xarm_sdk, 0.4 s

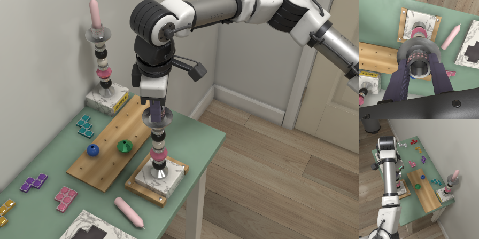R 743 201 268, 1 0 -100, -33 95 0, 28. Camera 447 782 977, 26 -61 -75, -92 -40 1
arm.set_servo_cartesian([742.9, 201.3, 268.2, -179.9, 0.3, -161.0])
arm.set_gripper_position(219)

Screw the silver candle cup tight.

arm.set_servo_cartesian([742.9, 201.2, 268.1, -180.0, 0.2, -214.5])
arm.set_gripper_position(150)
